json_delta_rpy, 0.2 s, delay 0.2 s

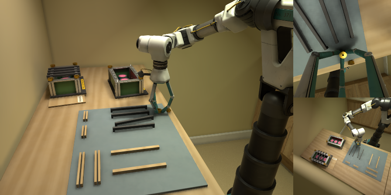R 379 -264 26, 0 0 -100, -81 -59 0, 20, tips 0 -14 199, 16 10 199, -15 9 199. Base. Camera 683 558 521, -26 -86 -44, -96 28 1

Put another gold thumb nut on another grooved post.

{"arm": {"position": {"x": 1.6, "y": -32.1, "z": 36.8}, "rotation": {"roll": 0.1, "pitch": 0.0, "yaw": 4.6}, "grip": 0.03}}
